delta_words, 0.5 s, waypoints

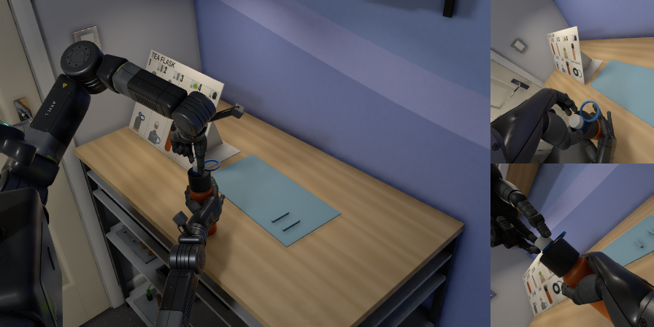R -185 785 1025, -46 -2 89, 88 -12 46, 25, tips 25 39 122, 20 100 125, 3 59 122, -15 65 123, -31 111 98. L -161 679 995, -1 100 0, 34 0 -94, 36, tips 15 -21 124, 24 -72 126, 6 -72 125, -10 -40 66, -22 -39 59. Base. Camera 900, -4 57 82, 100 6 0

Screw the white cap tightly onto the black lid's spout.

R right 0 tipaway 0 close 15t498530487i501496501m501492497r501492498l500500500 L right 1 down 1 away 1 cw 1 close 11t500495500i499507500m500505500r500500500l500500500 B500500500
